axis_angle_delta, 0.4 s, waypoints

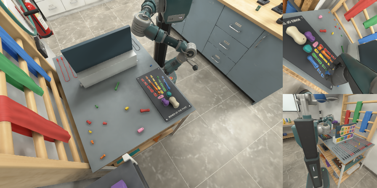R 518 -133 907, -27 -1 -96, 32 -94 -8, 3, tips 14 33 125, 16 57 126, 6 44 67, -10 42 59, -21 40 54. Base. Camera 1076 -414 1692, -48 7 -88, 18 98 -2

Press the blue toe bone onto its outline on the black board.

position: -0.4 -1.8 -5.6; rotation: -0.35 -0.11 -0.93 16.2; gripper: 0.0; thumb: 0.1 0.7 -0.2; index: 0.1 -0.7 -0.2; middle: 0.0 0.0 0.1; ring: 0.0 0.0 0.0; little: 0.0 0.0 0.0
base: 0.0 0.0 0.0
